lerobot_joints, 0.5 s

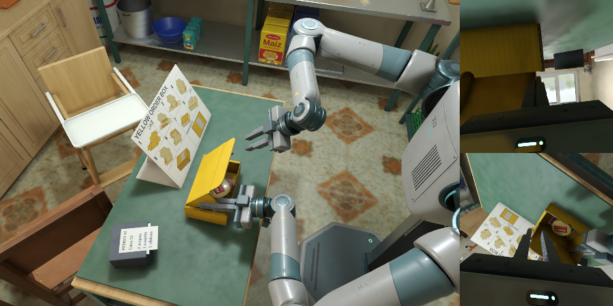R joints 92 19 -94 122 56 -102 79, 603 -47 221, 60 -14 -79, -25 90 -35, 26. L joints 56 36 -91 115 -20 -83 97, 705 152 111, 97 5 -25, -6 100 -4, 2. Torso joints 741. Base. Camera 524 606 1004, 13 -60 -79, -97 -24 2
{"right_j1.pos": 92.2, "right_j2.pos": 18.9, "right_j3.pos": -93.8, "right_j4.pos": 121.7, "right_j5.pos": 55.5, "right_j6.pos": -102.4, "right_j7.pos": 78.5, "right_grip.pos": 20, "left_j1.pos": 56.5, "left_j2.pos": 35.8, "left_j3.pos": -90.9, "left_j4.pos": 115.2, "left_j5.pos": -20.2, "left_j6.pos": -83.1, "left_j7.pos": 97.4, "left_grip.pos": 2, "t1.pos": 740.7, "forward.pos": 0.0, "left.pos": 0.0, "turn_left.pos": 0.0}

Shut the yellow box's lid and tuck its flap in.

{"right_j1.pos": 101.2, "right_j2.pos": 13.8, "right_j3.pos": -90.9, "right_j4.pos": 99.0, "right_j5.pos": 82.2, "right_j6.pos": -99.5, "right_j7.pos": 31.2, "right_grip.pos": 23, "left_j1.pos": 56.7, "left_j2.pos": 36.1, "left_j3.pos": -90.7, "left_j4.pos": 115.7, "left_j5.pos": -20.0, "left_j6.pos": -83.0, "left_j7.pos": 97.5, "left_grip.pos": 0, "t1.pos": 735.9, "forward.pos": -0.1, "left.pos": 0.0, "turn_left.pos": 0.0}
